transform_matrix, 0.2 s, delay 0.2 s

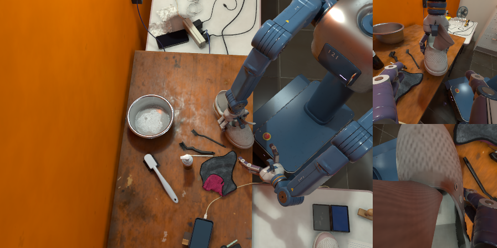R 487 -167 52, 0 4 -100, 97 -26 -1, 83, tips 0 -53 145, 12 49 147, -12 46 146. L 535 14 137, -23 -85 -47, -96 26 0, 124, tips 0 71 146, 12 -70 147, -12 -70 147. Camera 992 173 1576, -21 -29 -93, -76 65 -3
right matrix: 0.260 0.966 0.003 0.487 0.965 -0.260 0.042 -0.167 0.041 -0.008 -0.999 0.052; gripper: 0.083; thumb: 0.000 -0.053 0.145; index: 0.012 0.049 0.147; middle: -0.012 0.046 0.146
left matrix: -0.123 -0.965 -0.233 0.535 -0.449 0.263 -0.854 0.014 0.885 -0.001 -0.466 0.137; gripper: 0.124; thumb: 0.000 0.071 0.146; index: 0.012 -0.070 0.147; middle: -0.012 -0.070 0.147

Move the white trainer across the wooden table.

right matrix: 0.261 0.965 0.003 0.490 0.965 -0.260 0.041 -0.168 0.041 -0.008 -0.999 0.039; gripper: 0.068; thumb: 0.000 -0.041 0.146; index: 0.012 0.038 0.146; middle: -0.012 0.034 0.145
